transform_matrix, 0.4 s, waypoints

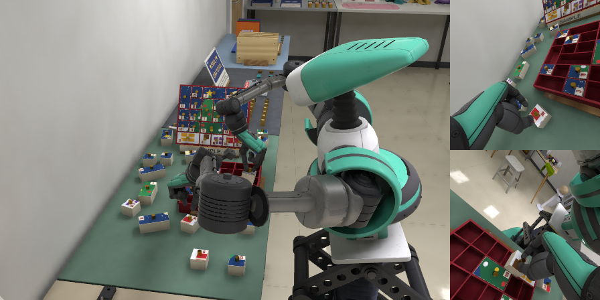R 316 -223 114, 14 11 -98, -99 -1 -14, 0, tips 15 36 124, 16 59 126, 7 43 68, -10 41 61, -21 40 55. L 478 -21 91, 0 0 -100, -79 61 0, 10, tips 15 -29 124, 15 -65 126, 6 -43 74, -10 -40 66, -21 -39 59. Base. Camera 214 1015 826, 13 -88 -46, -99 -15 0
right matrix: 0.030 -0.989 0.141 0.316 -0.994 -0.015 0.108 -0.223 -0.104 -0.144 -0.984 0.114; gripper: 0.000; thumb: 0.015 0.036 0.124; index: 0.016 0.059 0.126; middle: 0.007 0.043 0.068; ring: -0.010 0.041 0.061; little: -0.021 0.040 0.055
left matrix: -0.609 -0.793 -0.003 0.478 -0.793 0.609 -0.003 -0.021 0.004 0.001 -1.000 0.091; gripper: 0.010; thumb: 0.015 -0.029 0.124; index: 0.015 -0.065 0.126; middle: 0.006 -0.043 0.074; ring: -0.010 -0.040 0.066; little: -0.021 -0.039 0.059
base: 0.000 0.000 0.000

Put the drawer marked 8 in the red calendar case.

right matrix: 0.099 -0.986 0.135 0.310 -0.989 -0.083 0.118 -0.222 -0.105 -0.145 -0.984 0.098; thumb: 0.016 0.041 0.123; index: 0.017 0.055 0.124
left matrix: -0.603 -0.798 -0.004 0.478 -0.798 0.603 -0.003 -0.021 0.005 0.001 -1.000 0.091; thumb: 0.015 -0.029 0.125; ring: -0.010 -0.040 0.065
